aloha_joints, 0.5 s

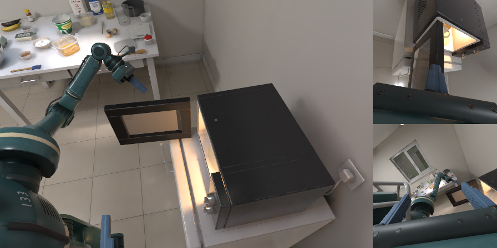R joints 79 38 -14 117 -57 67 20, 290 -83 1500, -2 100 -7, 96 0 -29, 110. L joints -8 57 52 95 96 -98 -11, 377 522 1154, 61 -47 -64, -22 -87 43, 0. Torso joints 492. Camera 443 -178 1780, 9 61 -78, 98 -19 -4
[-0.144, 0.995, 0.912, 1.666, 1.683, -1.703, -0.196, 0.00, 1.386, 0.662, -0.243, 2.040, -0.995, 1.174, 0.354, 1.00, 0.492]

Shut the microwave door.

[-0.189, 0.896, 0.901, 1.623, 1.638, -1.693, -0.328, 0.00, 1.387, 0.662, -0.243, 2.040, -0.995, 1.174, 0.354, 1.00, 0.492]
